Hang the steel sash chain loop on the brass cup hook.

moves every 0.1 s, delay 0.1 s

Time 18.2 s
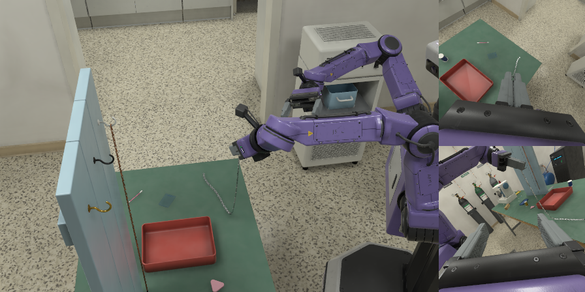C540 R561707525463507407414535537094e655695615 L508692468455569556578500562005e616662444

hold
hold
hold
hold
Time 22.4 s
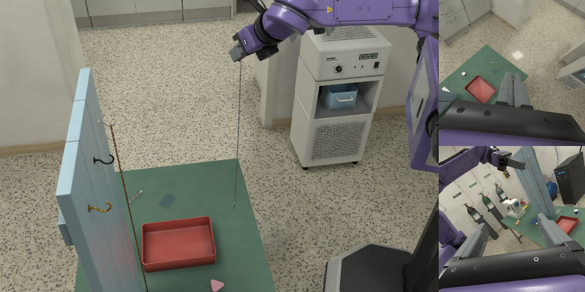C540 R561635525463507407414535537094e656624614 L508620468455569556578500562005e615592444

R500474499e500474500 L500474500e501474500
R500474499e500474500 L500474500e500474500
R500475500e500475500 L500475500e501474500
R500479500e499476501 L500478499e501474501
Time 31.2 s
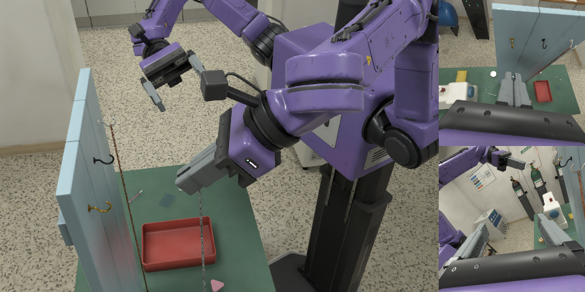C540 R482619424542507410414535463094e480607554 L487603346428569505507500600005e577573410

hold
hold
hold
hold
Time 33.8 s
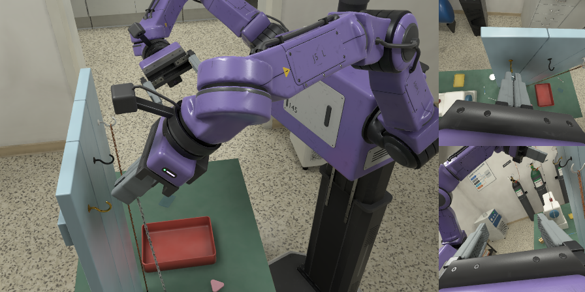C540 R482619424542507410414535463094e480607554 L466608346433574506509500600005e562581401

hold
hold
hold
hold
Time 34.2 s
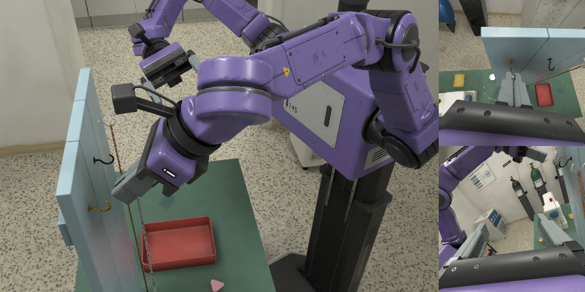C540 R481619424542507410414535463094e480607554 L466608346433574506509500600005e562581401

hold
hold
hold
hold
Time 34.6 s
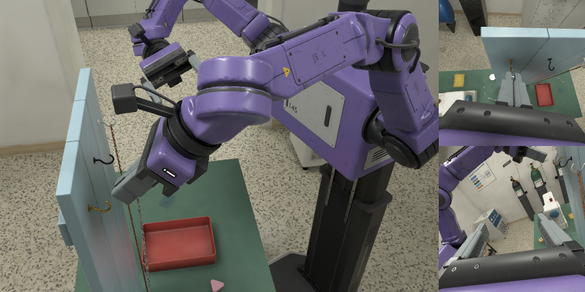C540 R482619424542507410414535463094e480607554 L466608346433574506509500600005e562581401

hold
hold
hold
L494500500
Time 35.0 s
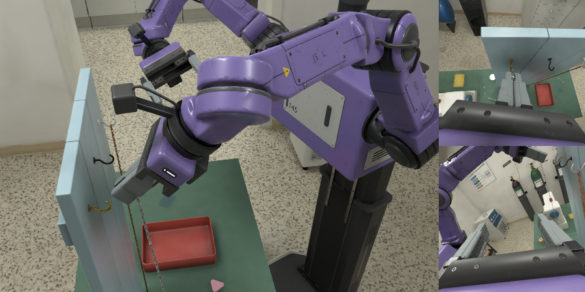C540 R481619424542507410414535463094e480607554 L466608346433574506509500600005e562581401

L487501501
L484503501
L486505501
L492506500
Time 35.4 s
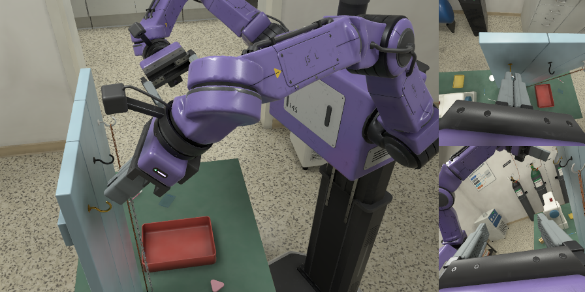C540 R482619424542507410414535463094e480607554 L463608346433574506509500600005e560583399

L497506500500500501500
L502506500500500502500
L503505500500500504500
L503505500500500506500
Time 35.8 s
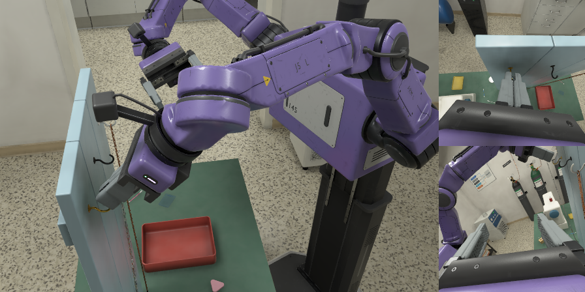C540 R481619424542507410414535463094e480607554 L461611346432573506509500600005e559583400

L502504501501500507500e507494509
L501504501501500509500
L501504500501500511500
L501504499501500513500
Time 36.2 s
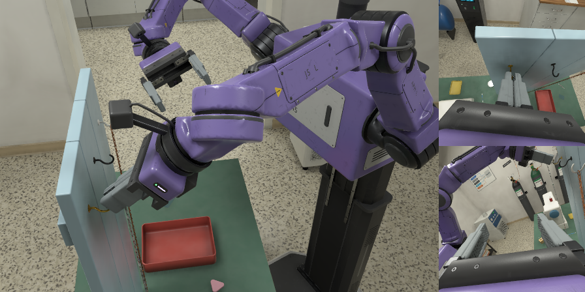C540 R481619424542507410414535462094e480607554 L461612347427568506509500600005e561581402

L501503499501500513500
L501502500501500512500
L501501500501499509500
hold
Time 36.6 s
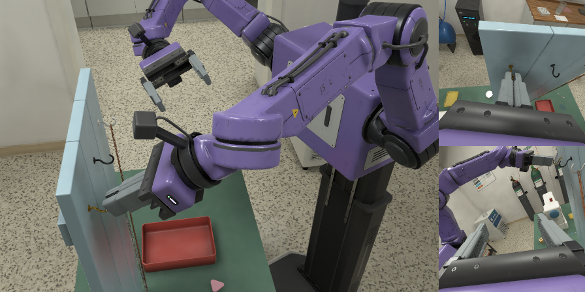C540 R482619424542507410414535462094e480607554 L462613346416554507508500600005e567578402

hold
hold
hold
hold
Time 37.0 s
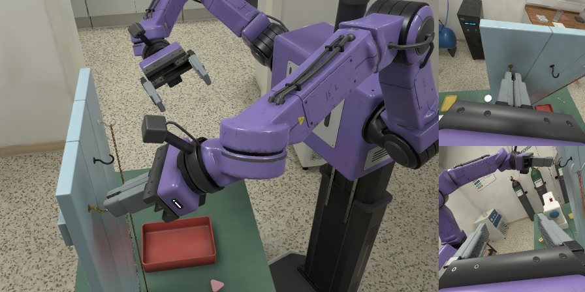C540 R481619424542507410414535463094e480607554 L462613347415552507508500600005e567578402

hold
L500500500
hold
hold
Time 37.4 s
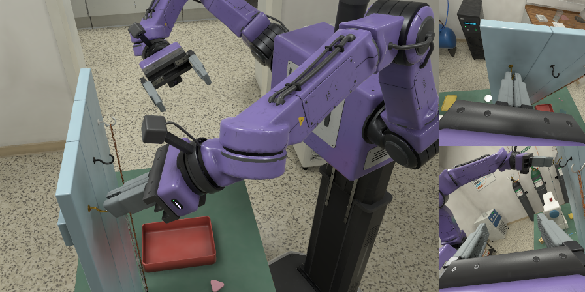C540 R482619424542507410414535463094e480607554 L462613346415552507508500600005e567578402

hold
hold
hold
hold
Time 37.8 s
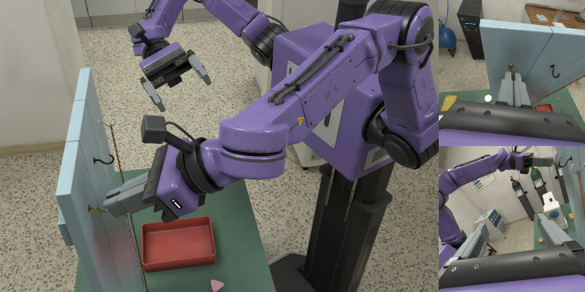C540 R481619424542507410414535463094e480607554 L462614346415552507508500600005e567578402

hold
hold
hold
hold
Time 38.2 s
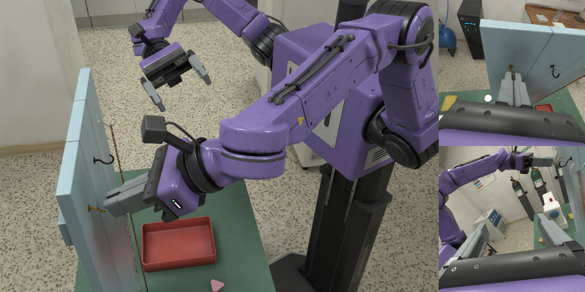C540 R481619424542507410414535463094e480607554 L462614346415552507508500600005e567578402

hold
hold
hold
hold
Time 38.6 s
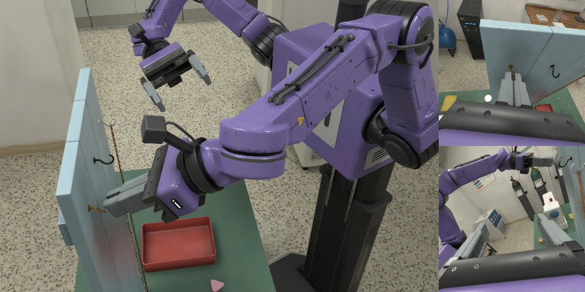C540 R482619424542507410414535463094e480607554 L462614346415552507508500600005e567578402

hold
hold
hold
hold
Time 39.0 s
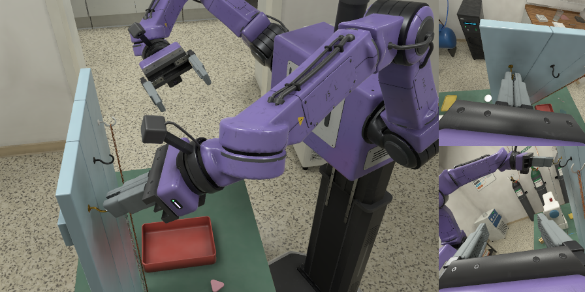C540 R481619424542507410414535463094e480607554 L462614346415552507508500600005e567578402

hold
hold
hold
L500500500500500501519
hold
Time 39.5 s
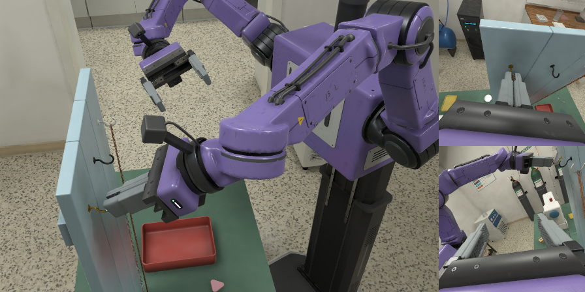C540 R481619424542507410414535463094e480607554 L462614346415552507508500600005e567578402

hold
hold
L506499499500501499507
L515497499
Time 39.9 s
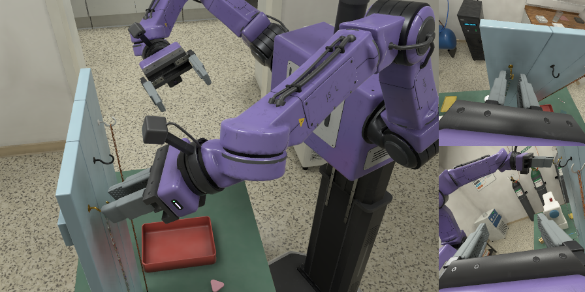C540 R481619424542507410414535463094e480607554 L462614346414551507508500600031e568578402

L530495497500500497513
L543493496500500496500
L552491495500500496511e528488512
L553492495499500496500e524490515
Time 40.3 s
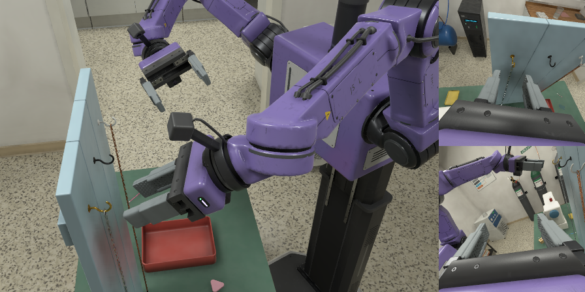C540 R481619424542507410414535462094e480607554 L475611345416554507508500600055e576574405

L546493496499500496505e512494519
L534495497e501498519
L520497498500501497500e495500515
L509499499e495501507
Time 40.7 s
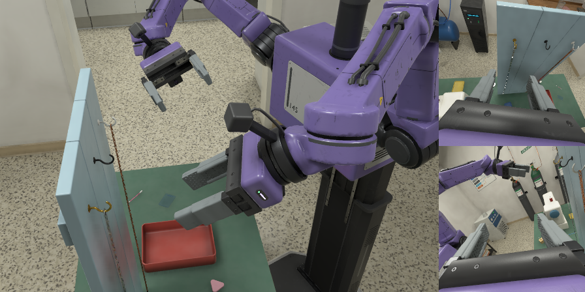C540 R482619424542507410414535462094e480607554 L489609344418557506508501600060e579573411

hold
hold
hold
hold
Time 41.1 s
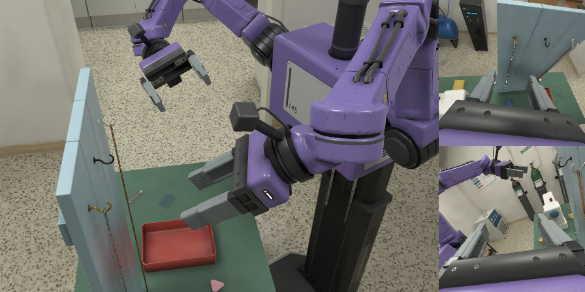C540 R481619424542507410414535463094e480607554 L489609344419558507509500600060e578573412

hold
hold
hold
hold
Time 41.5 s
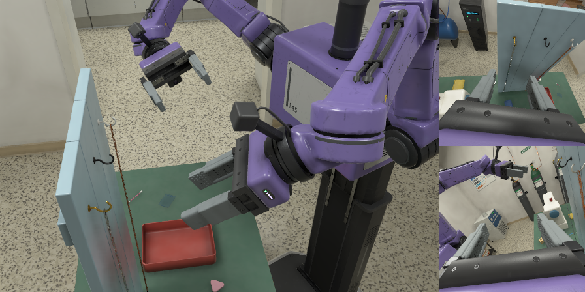C540 R481619424542507410414535463094e480607554 L489609344419558507509500600060e578573411

hold
hold
hold
hold
hold
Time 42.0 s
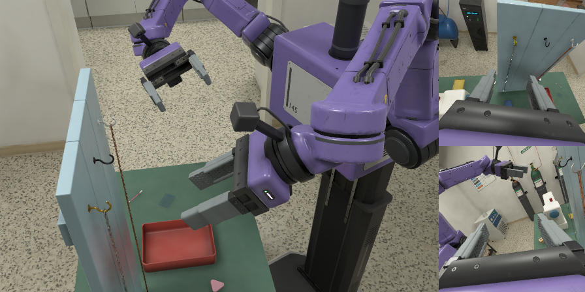C540 R482619424542507410414535463094e480607554 L489609344419558507509500600060e578573411

hold
hold
hold
hold
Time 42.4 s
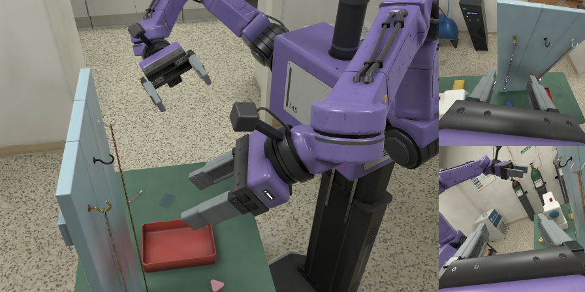C540 R482619424542507410414535463094e480607554 L489609344419558507509500600060e578573411

hold
hold
hold
hold
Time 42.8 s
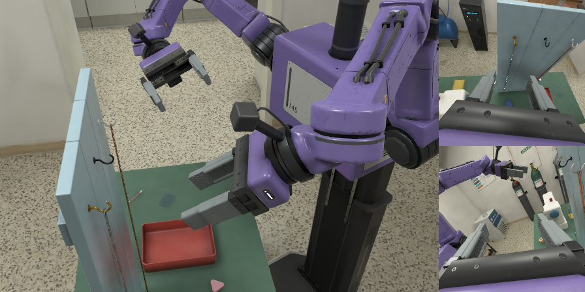C540 R482619424542507410414535463094e480607554 L489609344419558507509500600060e578573411

done
